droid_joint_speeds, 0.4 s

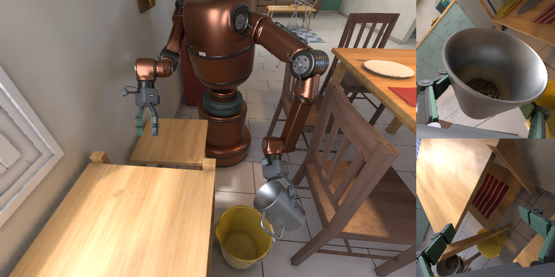R joints 69 -16 -31 61 18 -69 59, 718 319 768, 42 50 -76, 12 -86 -50, 138. L joints 27 84 -94 80 -29 -59 -66, 447 810 572, 61 71 -36, 21 -58 -79, 118. Torso joints 241. Camera 899 933 1282, -47 -58 -67, -77 64 -1

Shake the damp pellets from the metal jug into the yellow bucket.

[0.00, 0.00, 0.00, 0.00, 0.00, 0.00, 0.00, 0.00, 0.04, -0.23, -0.13, -0.32, -0.01, -0.07, -0.51, 0.26, 0.000]
